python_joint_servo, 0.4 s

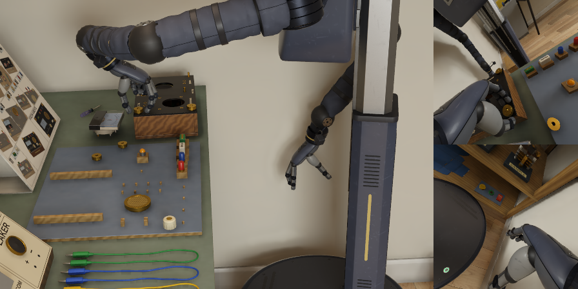R joints -44 21 -14 86 -5 -22 25, 70 -264 533, -33 -3 -94, 94 7 -33, 96, tips 15 -12 123, 21 106 124, 4 106 125, -13 107 122, -28 104 102. L joints 77 18 -93 63 116 -94 -115, 503 83 910, 0 0 -100, 93 37 0, 31, tips 15 -23 124, 24 -69 125, 6 -70 125, -10 -41 65, -22 -40 59. Torso joints 743. Base. Camera -96 1771 1658, 20 -88 -44, -98 -21 -4
right.servo_j([-0.764, 0.365, -0.252, 1.498, -0.080, -0.386, 0.436])
right.gripper.move(0.096)
right.move_thumb(0.015, -0.012, 0.123)
right.move_index(0.021, 0.106, 0.124)
right.move_middle(0.004, 0.106, 0.125)
right.move_ring(-0.013, 0.107, 0.122)
right.move_little(-0.028, 0.104, 0.102)
left.servo_j([1.343, 0.322, -1.618, 1.103, 2.020, -1.637, -2.006])
left.gripper.move(0.031)
left.move_thumb(0.015, -0.023, 0.124)
left.move_index(0.024, -0.069, 0.125)
left.move_middle(0.006, -0.070, 0.125)
left.move_ring(-0.010, -0.041, 0.065)
left.move_little(-0.022, -0.040, 0.059)
torso.move(0.743)
base.move(0.000, 0.000, 0.000)

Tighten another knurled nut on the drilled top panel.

right.servo_j([-0.765, 0.364, -0.251, 1.499, -0.082, -0.387, 0.436])
left.servo_j([1.341, 0.328, -1.614, 1.110, 2.021, -1.625, -1.989])
left.move_thumb(0.015, -0.024, 0.124)
left.move_index(0.024, -0.070, 0.126)
left.move_little(-0.021, -0.039, 0.059)
